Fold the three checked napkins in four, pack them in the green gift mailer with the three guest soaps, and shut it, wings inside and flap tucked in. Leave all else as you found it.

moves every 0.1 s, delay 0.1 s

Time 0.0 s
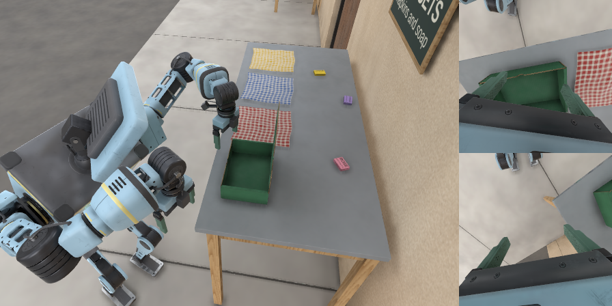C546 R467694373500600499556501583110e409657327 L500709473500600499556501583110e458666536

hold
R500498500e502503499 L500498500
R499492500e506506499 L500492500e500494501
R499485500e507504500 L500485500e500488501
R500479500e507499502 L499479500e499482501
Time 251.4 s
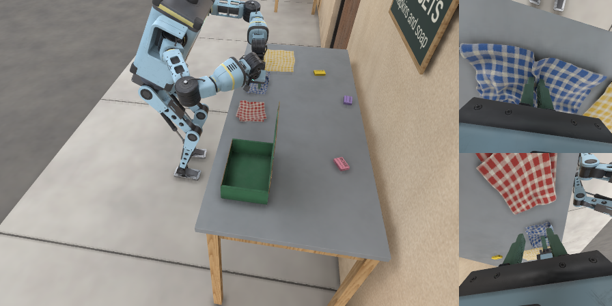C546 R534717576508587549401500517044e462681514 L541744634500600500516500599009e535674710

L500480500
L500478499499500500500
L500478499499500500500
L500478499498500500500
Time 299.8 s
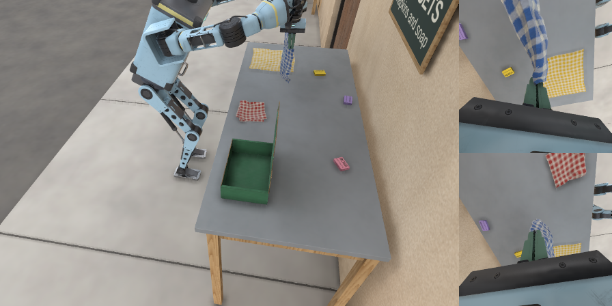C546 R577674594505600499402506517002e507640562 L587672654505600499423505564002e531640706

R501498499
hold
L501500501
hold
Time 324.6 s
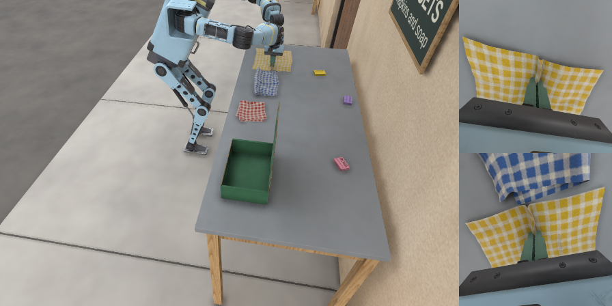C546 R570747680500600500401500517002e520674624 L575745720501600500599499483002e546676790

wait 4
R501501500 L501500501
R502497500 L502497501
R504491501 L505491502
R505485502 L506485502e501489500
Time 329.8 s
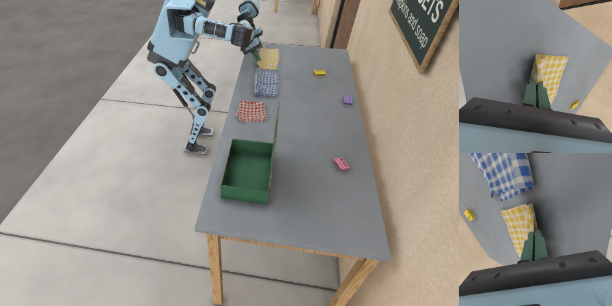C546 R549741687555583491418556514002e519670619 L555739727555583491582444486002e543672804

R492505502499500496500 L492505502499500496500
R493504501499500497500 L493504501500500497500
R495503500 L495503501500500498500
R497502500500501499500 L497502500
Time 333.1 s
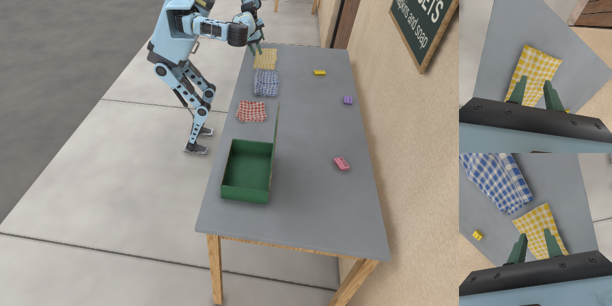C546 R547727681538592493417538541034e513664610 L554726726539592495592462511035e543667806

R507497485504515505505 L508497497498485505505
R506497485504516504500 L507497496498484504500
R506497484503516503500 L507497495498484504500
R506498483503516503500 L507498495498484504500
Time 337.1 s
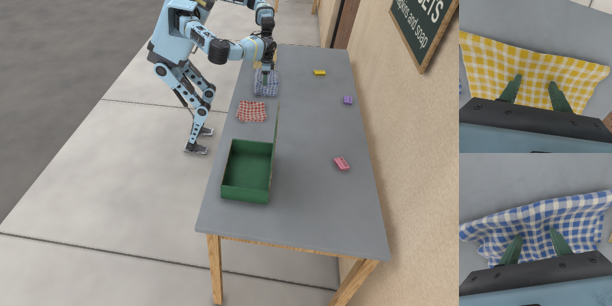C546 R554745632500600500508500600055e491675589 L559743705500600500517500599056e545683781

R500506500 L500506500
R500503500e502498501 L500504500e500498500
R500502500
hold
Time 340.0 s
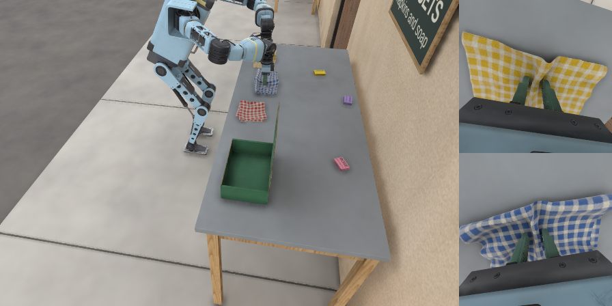C546 R554747632500600500508500600022e491675589 L558745705500600500517500599022e545684781

hold
R500503500500500500500
R500503500500500500494 L500503500501500500495
hold
hold
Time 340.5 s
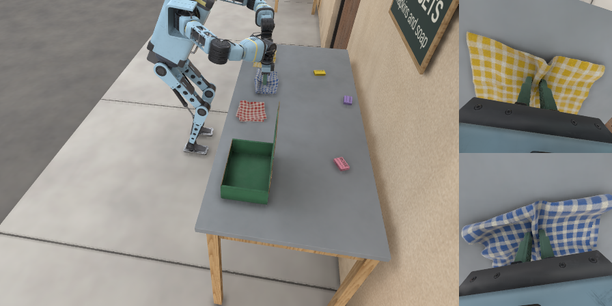C546 R554747632500600500508500600016e492675589 L558745705500600500517500599017e545684781

hold
R500503501500500500494 L501503501500499500494
hold
L501503501500500500500
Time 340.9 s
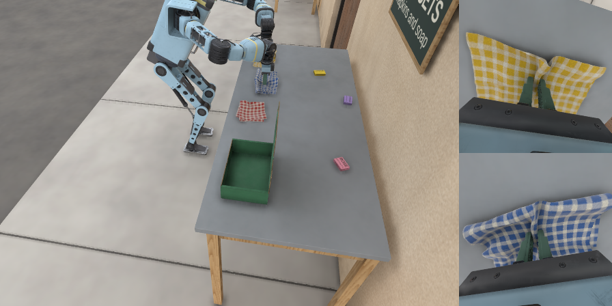C546 R554747632500600499508501600011e492675589 L558745705500600500517500599012e545684781

hold
R499503500501500500496 L500503501500500500496
hold
hold
hold
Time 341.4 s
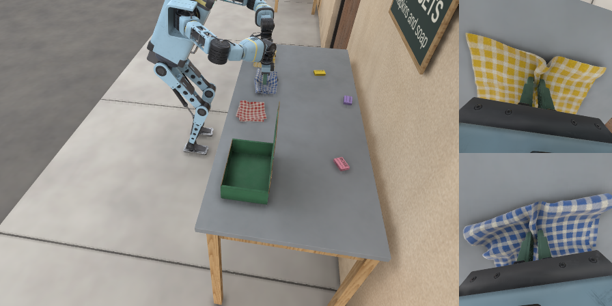C546 R554747632501600500508500600010e491675589 L558745705500600500517500599011e545684781

R500503500500500501495 L501503501501500500495
hold
L500503500500500500495
L500503500500500500495
hold
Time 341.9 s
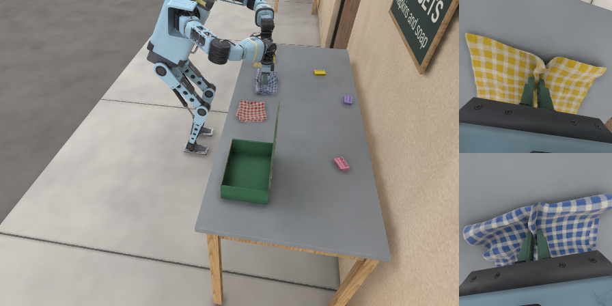C546 R554747632500600500508500600008e492675589 L558745705501600500517500599009e545684781

hold
R499502499 L501501500
R499500500 L501500500
R500500500 L500500500
R500500499 L500499500
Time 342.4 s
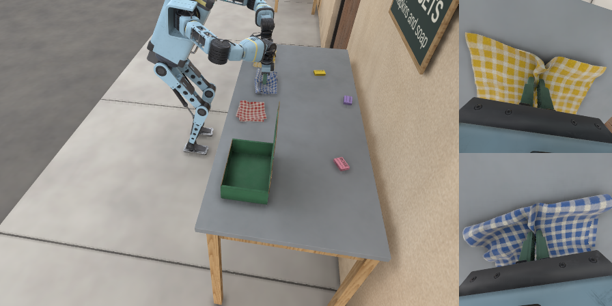C546 R554746632500600500508500600003e491675589 L559745705500600500517500598009e545684781

R500499500
hold
R500500500
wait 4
R500500500
L500500500
R500499500 L500499500
L500498500
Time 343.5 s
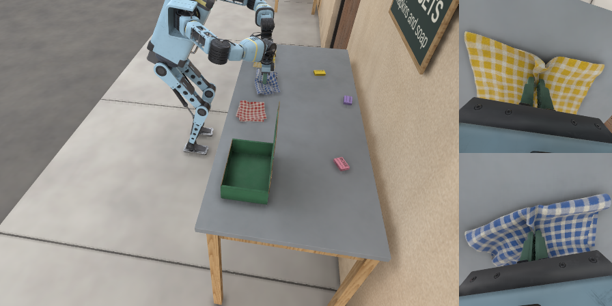C546 R554746632500600500508500600003e491675589 L559744705501600500517500599009e545684781

R500498500 L500498500
R500498500 L500498500
R500498500 L500498500
R500497500 L500498500
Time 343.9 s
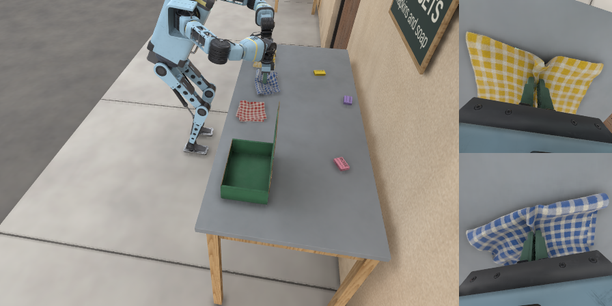C546 R554745632500600500508500600003e491675589 L559744705501600500517500599009e545683781

R500497500 L500497500
R500496500 L500496500
R500495500 L500495500
R500494500 L500494500
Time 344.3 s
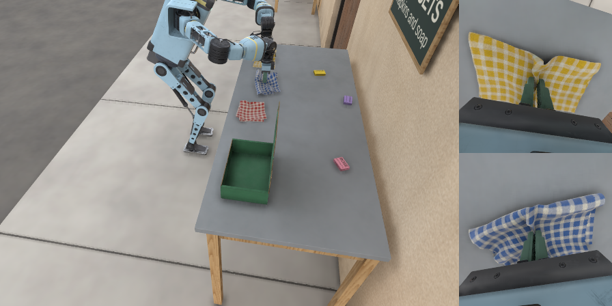C546 R554744632500600500508500600003e491674589 L559742705501600500517500599009e545683781

R500494500 L500493500
R500492500 L500492500
R500491500 L500492500
R500491500 L500491500
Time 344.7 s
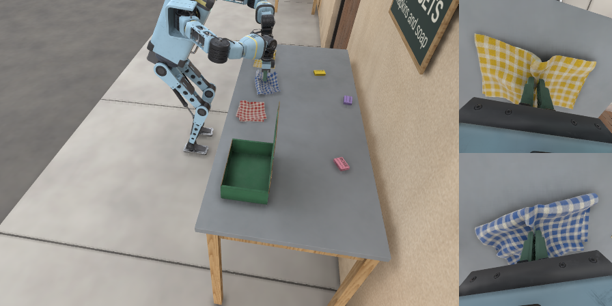C546 R554741632500600500508500600003e491673589 L559739705501600500517500599009e545681781

R500490500 L500490500
R500490500 L500490500
L500494500
R500499500
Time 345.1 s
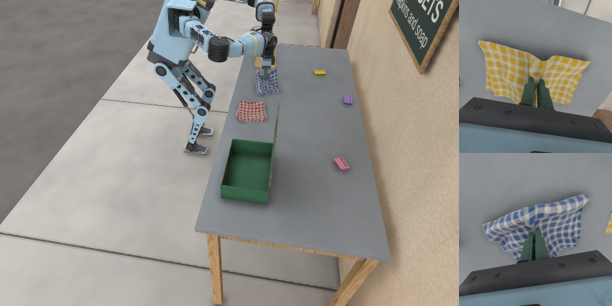C546 R554737632500600500508500600003e491672588 L559735705501600500517500599009e545679781

hold
hold
R500498500 L500498500
R500496500 L500496500
R500492500 L500493500
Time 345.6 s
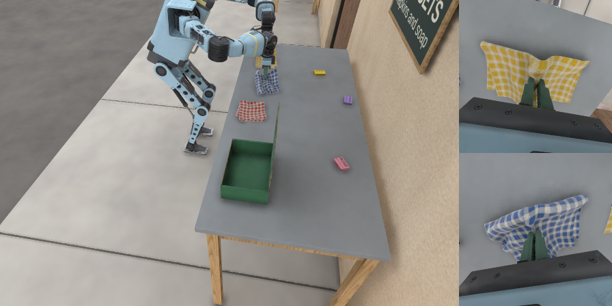C546 R554736632500600500508500600003e491671588 L559734705501600500517500599009e545679781

R500489500 L500490500
R500488500 L500487500
R500487500e499492499 L500487500
R499488500e499491499 L500487500
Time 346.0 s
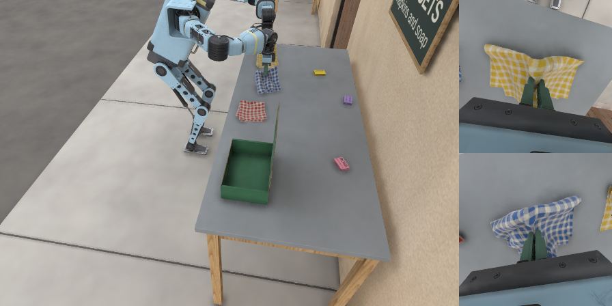C546 R554732632500600500508500600003e490670588 L559730705501600500517500599009e546677782

R500489500 L500488500e501491500
R500492500 L500492500e501492500
R500494500 L500495500500499501500
hold
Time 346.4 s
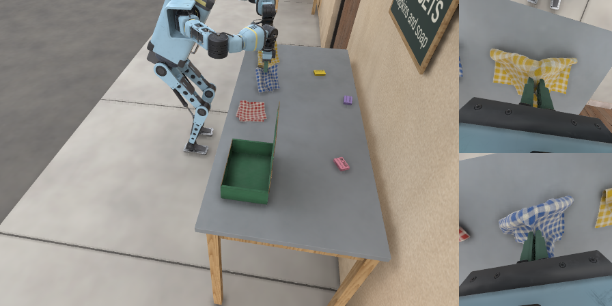C546 R554727632500600500508500600003e490667588 L559725705501600500517500598009e546674782

L500499499500500500500
hold
hold
hold
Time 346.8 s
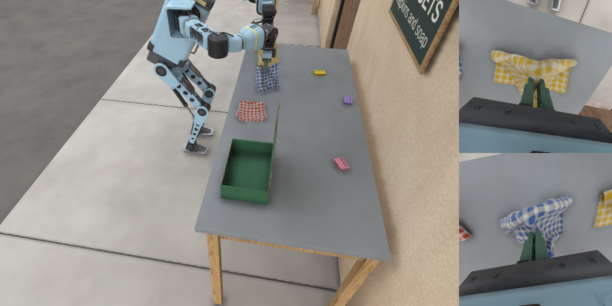C546 R554726632500600500508500600003e490667588 L559724705500600500517500599009e546673781

L500502501
L500503501
L500506500
L500508500
L500510500
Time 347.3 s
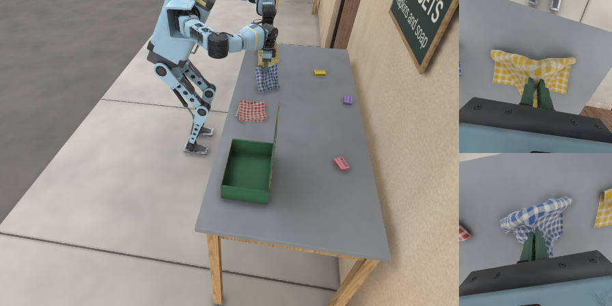C546 R554726632500600500508500600003e490667588 L559726705500600500517500599009e546674781

L500511500
L499512500
L499512500
L500512500
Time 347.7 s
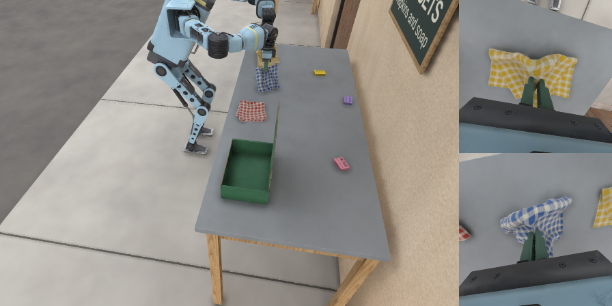C546 R554726632500600500508500600003e490667588 L558731705500600500517500599009e546677781

L500512500
L499512500
L500512500
L500512500
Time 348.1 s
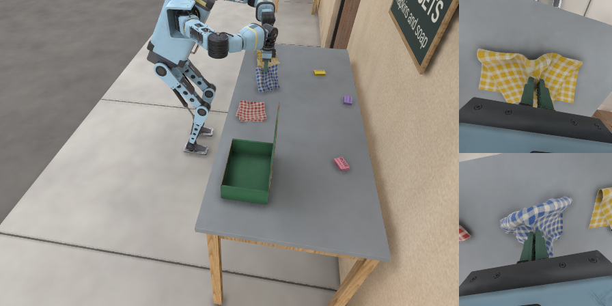C546 R554726632500600500508500600003e490667588 L558736705500600500517500599009e545680781

L500511500
L500510500
L499509500
L499507500
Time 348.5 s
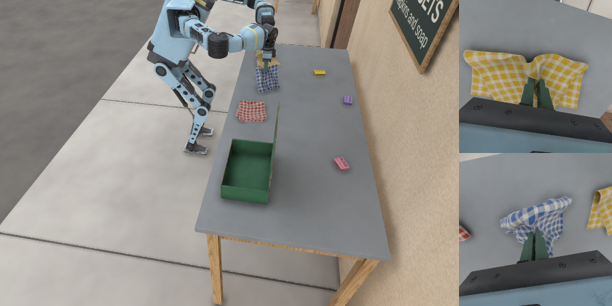C546 R554726632500600500508500600003e490667588 L558741705500600500517500599009e545683781

L500504500
hold
hold
hold
L500502500
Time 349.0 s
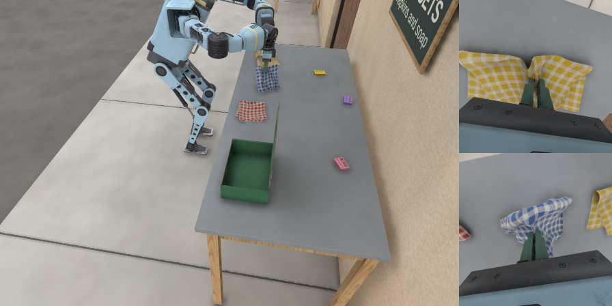C546 R554726632500600500508500600003e490667588 L558743705500600500517500599009e545684781

L500503499
L500504498
L501504499
L501504499
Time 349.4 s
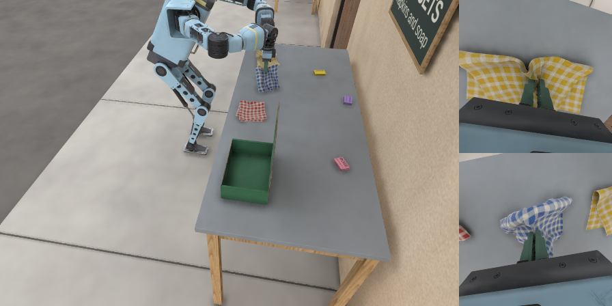C546 R554726632500600500508500600003e490667588 L558744704500600500517500599009e545684781

L501503499
L500502499
hold
hold
L500502500500500500509
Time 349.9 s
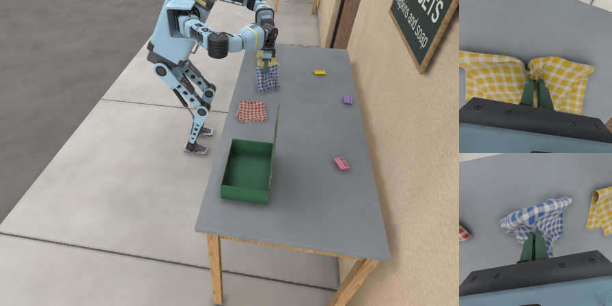C546 R554726632500600500508500600003e490667588 L558745704500600500517500599009e545685780

hold
L500502500500500500510
L500502500500500500506
hold
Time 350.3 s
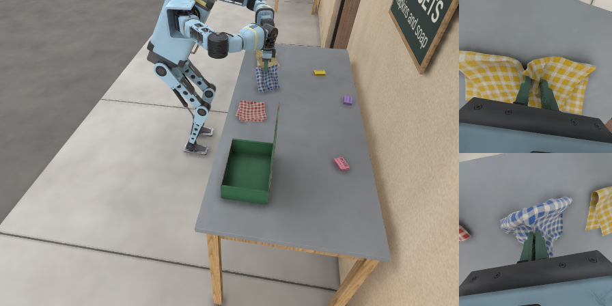C546 R554726632500600500508500600003e490667588 L558745704500600500517500599020e545685780

hold
L500502500500500500508
hold
hold
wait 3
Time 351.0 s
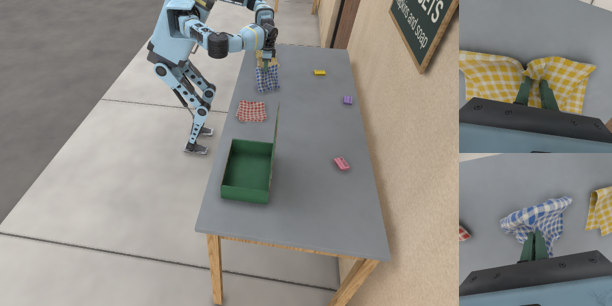C546 R554726632500600500508500600003e490667588 L558745704500600500517500599025e545685780

L500502500500500500509
hold
hold
L501502501
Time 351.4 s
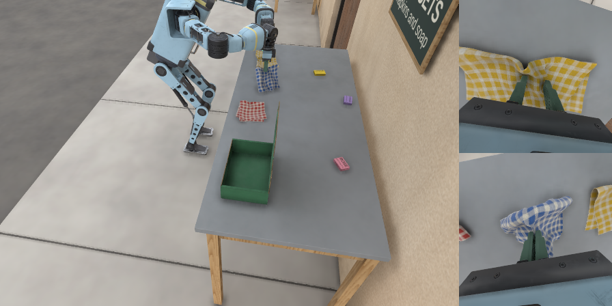C546 R554726632500600500508500600003e490667588 L558745704500600500517500599034e545685780

L501502501500500500509
hold
hold
hold
L500502501500500500509
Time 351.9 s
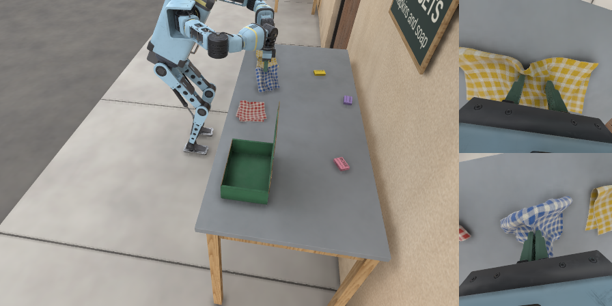C546 R554726632500600500508500600003e490667588 L558745704500600500517500599042e545685780

hold
hold
hold
L500502501500499501509
hold
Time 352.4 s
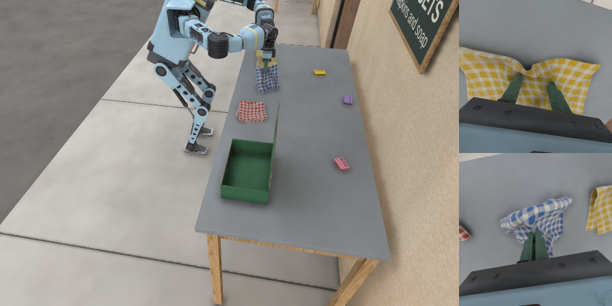C546 R554726632500600500508500600003e490667588 L558745704501600500517500598051e545685780

L500502500500500500500
Le500497500
L500502501500500500509
hold
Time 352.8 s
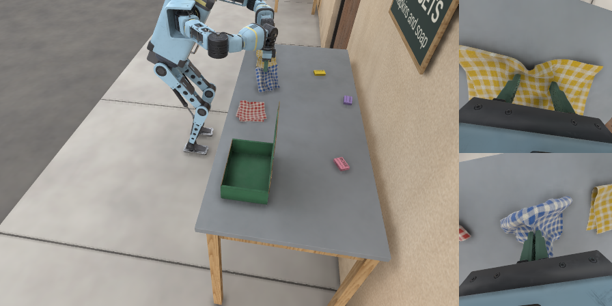C546 R554726632500600500508500600003e490667588 L558745704500600500517500599060e545684780

hold
hold
L500502501500500500509
hold
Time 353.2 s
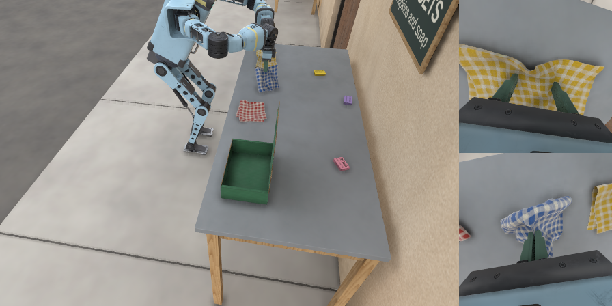C546 R554726632500600500508500600003e490667588 L558745704500600500517500599075e545684780

hold
hold
L500502501500500500509
hold
hold
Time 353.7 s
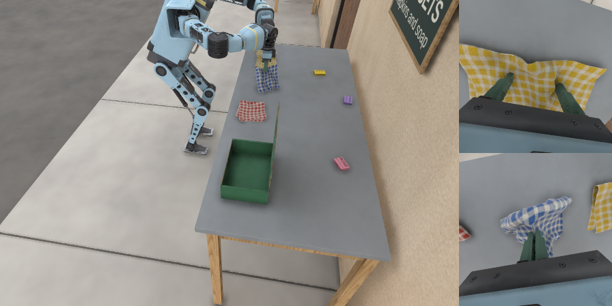C546 R554726632500600500508500600003e490667588 L558745704501600500517500599086e545684780

hold
L500501500500500501509
hold
hold
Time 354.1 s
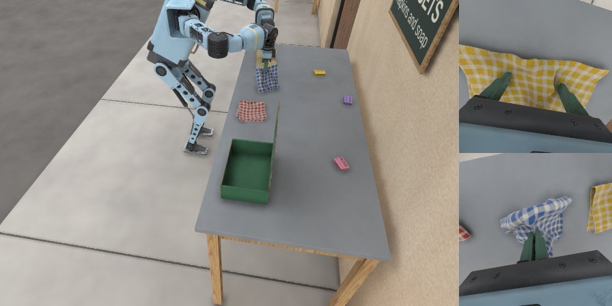C546 R554726632500600500508500600003e490667588 L558745704500600500517500599095e545684780

hold
L500501500500500500509
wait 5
L501500500
L501498500500499500500
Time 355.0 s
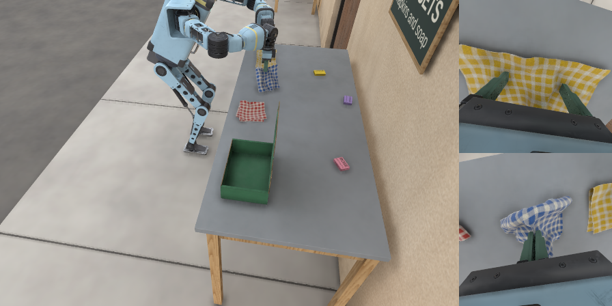C546 R554726632500600500508500600003e490667588 L558745704500600500517500599104e545684780

L501494500
L501491499500499500493
L502493498500498500494
L504497497500498500484
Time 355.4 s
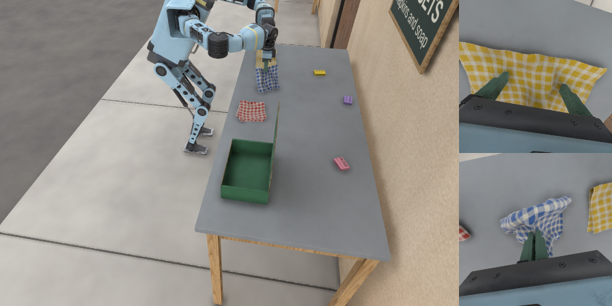C546 R554726632500600500508500600003e490667588 L559743704500600500516500599103e545683780

L506499496500498500500
L507499495500497500484
L506500496500497500500
L504501497500498500500
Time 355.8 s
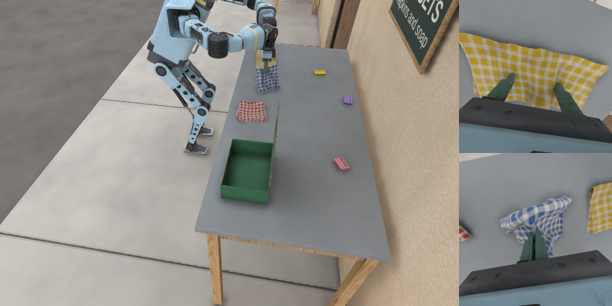C546 R554726632500600500508500600003e490667588 L561742702500600500512500599078e545682778

L502503499
L501505500
L500508500
L500508500
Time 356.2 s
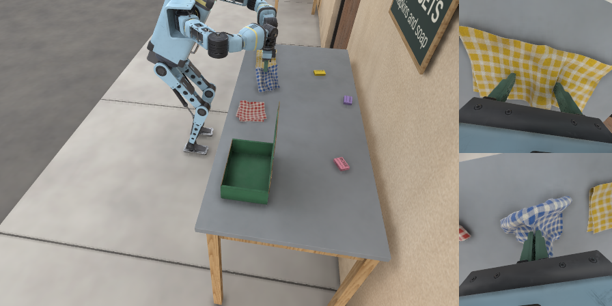C546 R554726632500600500508500600003e490667588 L562743701500600500510500599078e545683777

L500506500
L500504500
L500504500
hold
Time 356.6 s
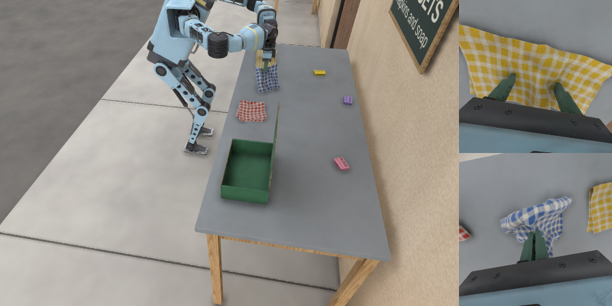C546 R553726632500600500508500600003e490667588 L562745701500600500510500599078e544684777

hold
R501500500 L500504500500500500492
hold
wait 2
L500504500500500500494
